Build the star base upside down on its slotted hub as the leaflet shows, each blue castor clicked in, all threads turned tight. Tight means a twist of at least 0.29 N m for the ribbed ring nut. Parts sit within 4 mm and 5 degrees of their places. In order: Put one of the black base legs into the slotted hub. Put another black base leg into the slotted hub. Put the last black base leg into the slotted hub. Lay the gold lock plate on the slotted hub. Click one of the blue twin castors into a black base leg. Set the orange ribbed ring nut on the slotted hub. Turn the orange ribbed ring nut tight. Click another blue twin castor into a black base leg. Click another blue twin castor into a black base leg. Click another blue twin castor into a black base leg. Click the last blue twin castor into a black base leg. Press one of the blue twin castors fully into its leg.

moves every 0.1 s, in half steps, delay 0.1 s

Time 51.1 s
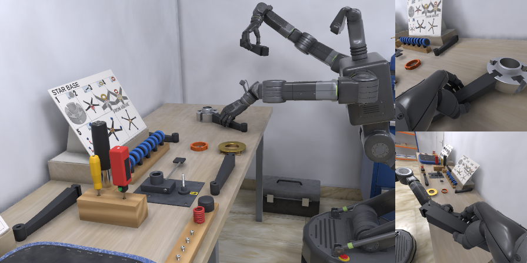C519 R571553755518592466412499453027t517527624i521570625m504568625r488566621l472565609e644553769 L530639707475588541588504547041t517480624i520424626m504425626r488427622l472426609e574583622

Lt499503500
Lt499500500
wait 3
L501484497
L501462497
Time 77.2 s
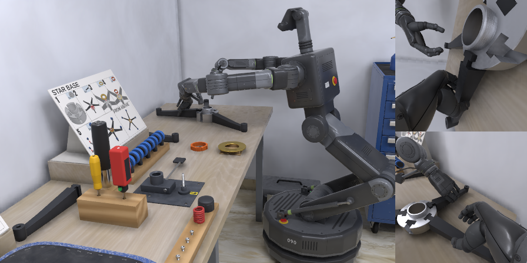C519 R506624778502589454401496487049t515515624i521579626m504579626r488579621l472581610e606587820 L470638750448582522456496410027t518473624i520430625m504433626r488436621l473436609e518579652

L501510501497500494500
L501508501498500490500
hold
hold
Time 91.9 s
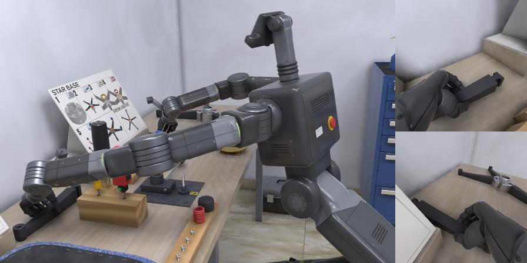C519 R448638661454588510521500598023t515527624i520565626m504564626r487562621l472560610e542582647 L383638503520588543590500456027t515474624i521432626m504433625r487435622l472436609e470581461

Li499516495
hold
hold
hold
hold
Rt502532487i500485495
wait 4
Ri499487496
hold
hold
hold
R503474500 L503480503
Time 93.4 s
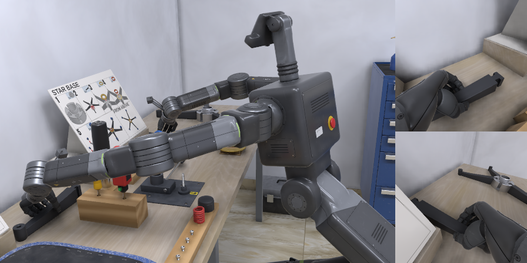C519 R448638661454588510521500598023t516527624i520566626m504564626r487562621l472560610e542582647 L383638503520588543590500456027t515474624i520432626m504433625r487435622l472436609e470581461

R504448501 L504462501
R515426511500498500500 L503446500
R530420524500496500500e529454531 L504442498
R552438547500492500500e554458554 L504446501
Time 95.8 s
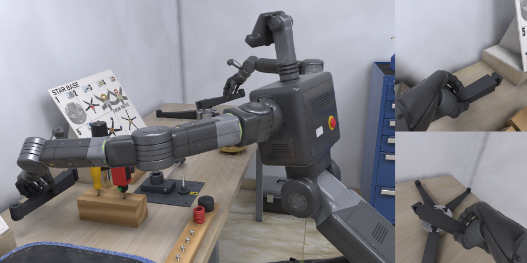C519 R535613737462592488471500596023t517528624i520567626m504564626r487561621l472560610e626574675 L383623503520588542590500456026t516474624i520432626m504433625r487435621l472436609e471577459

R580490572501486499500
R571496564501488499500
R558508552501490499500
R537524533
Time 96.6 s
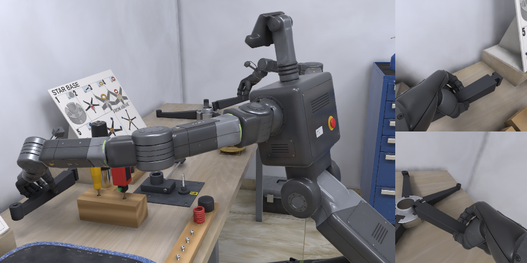C519 R554620754465592484460501592023t517528624i520567626m504564626r487562621l472560610e626577675 L383623503520588542590500456026t516474624i520432626m504433625r487435621l472436609e471577459

R503502497
hold
hold
R503498500
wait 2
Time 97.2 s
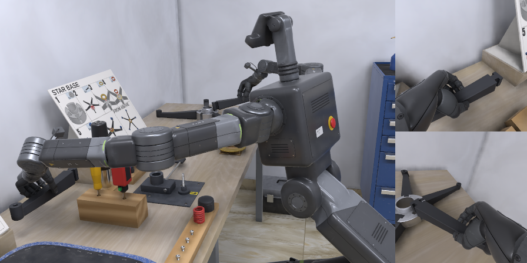C519 R555621754465592484460501592023t517528624i520567626m504565626r487562621l472560610e626577675 L383623503520588542590500456026t516474624i520432626m504433625r487435621l472436609e471577459

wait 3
R500498497 L501496499
hold
hold
L501496499
hold
R503496500500498500500
R504496501501494501500
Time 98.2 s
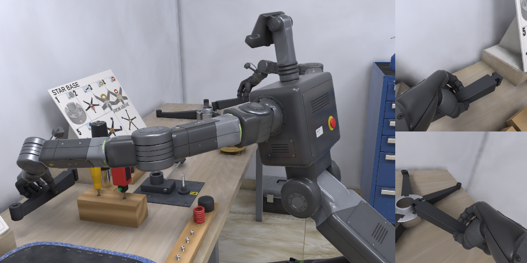C519 R554622754465592484460501592023t517528624i520567626m504565626r487562621l472560610e626578675 L383623503520588542590500456026t516474624i520432626m504433625r487435621l472436609e471577459

R503496503503492505500
R506496503502492507500
R506494503503494505500
R503494500502496504500
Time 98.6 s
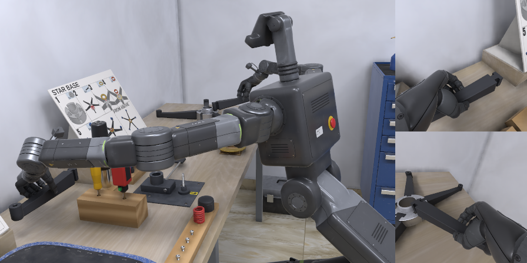C519 R555621755463591484456498590023t517528624i520567626m504564626r487562621l472560610e626578675 L383623503520588542590500456026t516474624i520432626m504433625r487435621l472436609e471577459

hold
hold
R503496500500500500500
hold
hold
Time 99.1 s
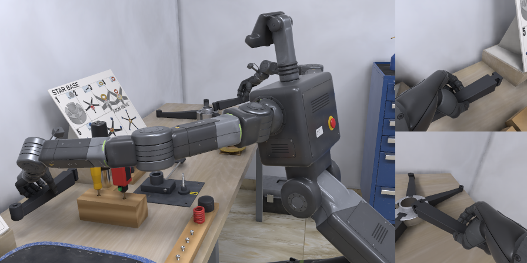C519 R555621755462591484454497589023t517528624i520567626m504564626r487562621l472560610e626579675 L383623503520588542590500456026t516474624i520432626m504433625r487435621l472436609e471577459

hold
R501504499499500504500
R503510500497502506500
R503510500
R503506500500500503500
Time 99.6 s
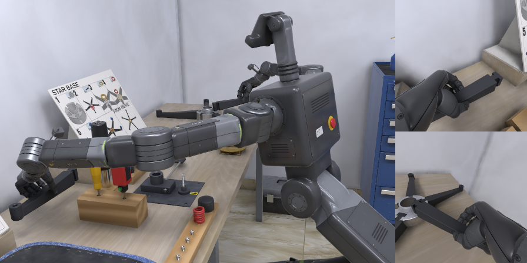C519 R555623755460590483455497589023t517528624i520567626m504564626r487562621l472560610e626580675 L383623503520588542590500456026t516474624i520432626m504433625r487435621l472436609e471577459

R503506497
R503504497
R501500499
R500500500
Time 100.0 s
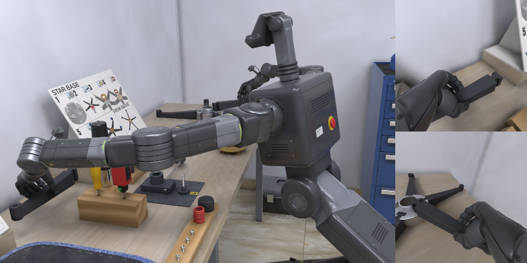C519 R555624755459590483455496589023t517528624i520567626m504564626r487562621l472560610e627580675 L383623503520588542590500456026t516474624i520432626m504433625r487435621l472436609e471577459

hold
R500498497
R501498499
R501498499
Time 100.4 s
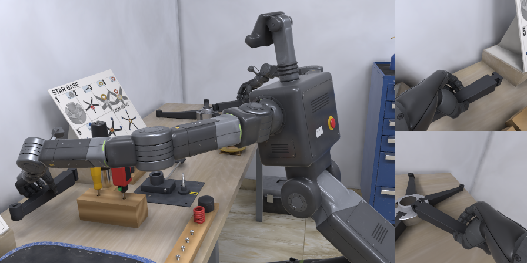C519 R554625755459590483455496589023t517528624i520567626m504564626r487562621l472560610e627580675 L383623503520588542590500456026t516474624i520432626m504433625r487435621l472436609e471577459

R501502499499500501500
R503504500
R503506500499500501500
R504506498500500503500
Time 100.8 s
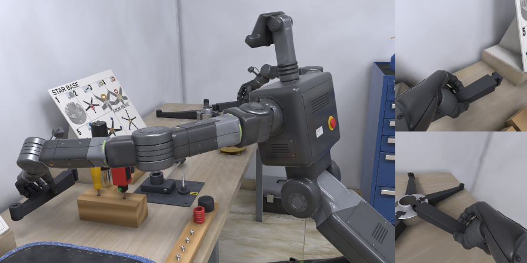C519 R554626755459590482455497589023t517528624i520567626m504564626r487562621l472560610e626581675 L383623503520588542590500456026t516474624i520432626m504433625r487435621l472436609e471577459

R504508498499500504500
R503508500
hold
hold
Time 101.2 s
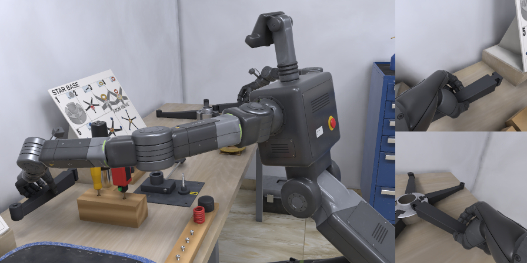C519 R555629755457589482455497589023t517528624i520567626m504564626r487562621l472560610e626582675 L383623503520588542590500456026t516474624i520432626m504433625r487435621l472436609e471577459

hold
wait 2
R504502498501500501500
R505508497504500501500
R503514497
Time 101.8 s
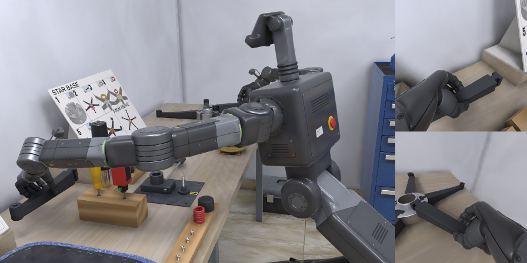C519 R555629755457589483455496589023t517528624i520567626m504565626r487562621l472560610e627582675 L383623503520588542590500456026t516474624i520432626m504433625r487435621l472436609e471577459

R500514497
R501512499
R503510500499500501500
R501512499
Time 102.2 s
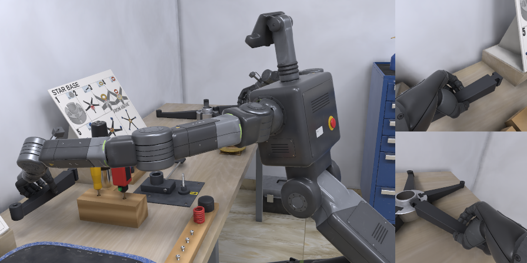C519 R555632755457589483455495589023t517528624i520567626m504565626r487562621l472560610e627583675 L383623503520588542590500456026t516474624i520432626m504433625r487435621l472436609e471577460

R500514497
R501514499500500503500
R501512499
R503514500497500506500
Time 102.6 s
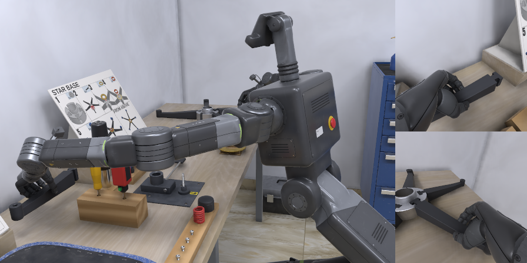C519 R555636755455588483455495589023t517528624i520567626m504565626r487562621l472560610e627585675 L383623503520588542590500456026t516474624i520432626m504433625r487435621l472436609e471577460

R504514501498500509500e494506500
R503508500
hold
hold
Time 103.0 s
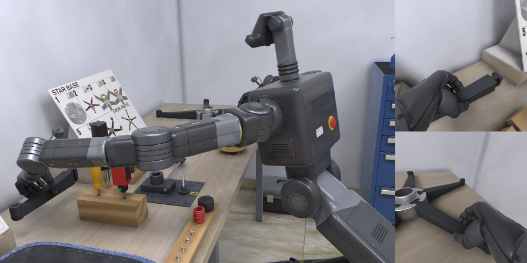C519 R555638755452586482455493589023t517528624i520567626m504565626r487562621l472560610e626586675 L383623503520588542590500456026t516474624i520432626m504433625r487435621l472436609e471577460

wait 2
R503500500499500501500t500516495i500493498m500494498r500498499
Rt499500500i500499500m500499500r500499500
Rt500499500i500501500m500501500r500501500l500501500
Rt500499500i500502500m500502500r500502500l500502500
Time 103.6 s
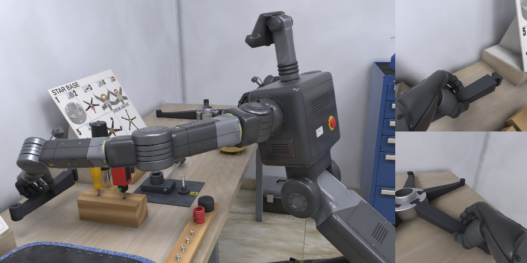C519 R555638755451585482455493589024t517527624i520567626m504565626r487562621l472560610e626586675 L383623503520588542590500456026t516474624i520432626m504433625r487435621l472436609e471577460

Rt500499500i500502500m500502500r500503500l500503500
Rt500498500i500503500m500503500r500503500l500504500
Rt499492500i500507500m500508500r500511500l500510500
Rt499489500i500510499m500512499r500513500l500518500
Rt499492500i501507499m500509499r500512500
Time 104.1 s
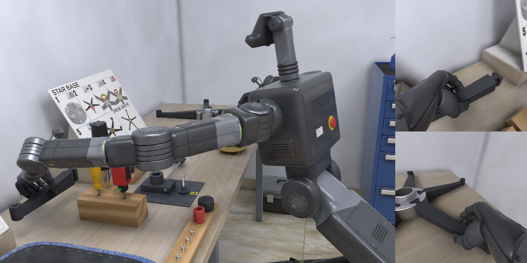C519 R555639755451585482455494589033t517523624i520572626m504570626r487567621l472566610e626586675 L383623503520588542590500456026t516474624i520432626m504433625r487435621l472436609e471577460

Rt499496500
Rl501503499
hold
hold
hold
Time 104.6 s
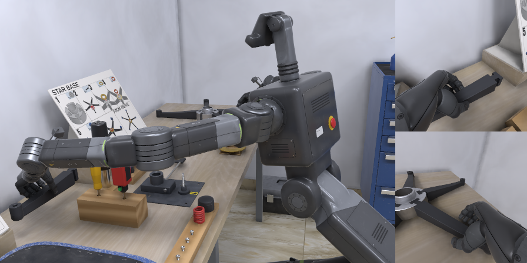C519 R555639755451585482455494589049t515515624i521579625m504579625r487579621l473581609e626586675 L383623503520588542590500456026t516474624i520432626m504433625r487435621l472436609e471577460

R501486499
R503464500
R503440494501498499500
R501424484501492499500
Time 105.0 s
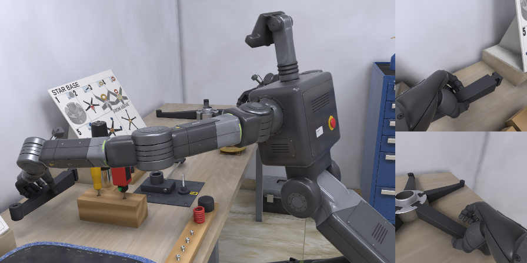C519 R555634755451586482455494589049t515515624i521579625m504579625r487579621l473582609e627585675 L383623503520588542590500456026t516474624i520432626m504433625r487435621l472436609e471577460

R501432466503484497500r501500500
R500456443504474496500
R499478426504466496500
R499488421503462494500
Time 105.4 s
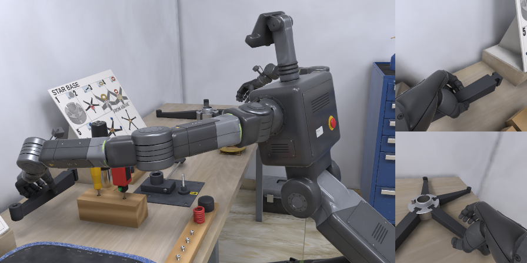C519 R555623746457587477443493582049t515515624i521579625m504579625r488579621l473582609e633581673 L383623503520588542590500456026t516474624i520432626m504433625r487435621l472436609e471577460

R499492421504462493500
R497492422505464494500
R499494421505464497500
R498492418505462497500
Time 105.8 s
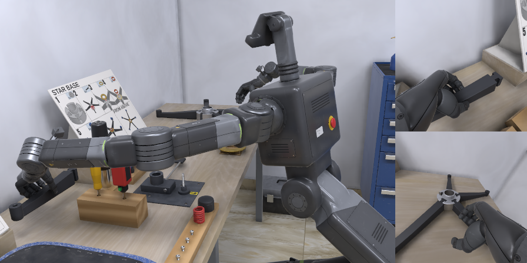C519 R554621729468590471423494564049t515515624i521579625m504579625r488579621l473582609e639580671 L383623503520588542590500456026t516474624i520432626m504433625r487435621l472436609e471577460

R499492421507462495500
R497492422507462495500
R499494421505464497500
R500492419507464498500
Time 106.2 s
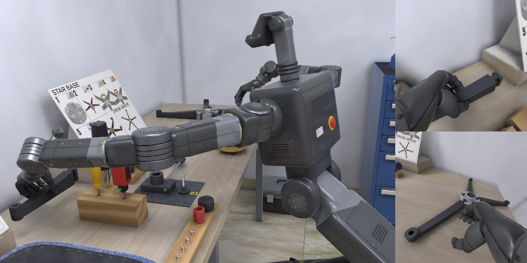C519 R553620712480593469409494540049t515515624i521579625m504579625r488579621l473582609e644580668 L383623503520588542590500456026t516474624i520432626m504433625r487435621l472436609e471577460

R500492419507464498500
R499492424506464500500
R499494429506466500500
R499494435506470500500
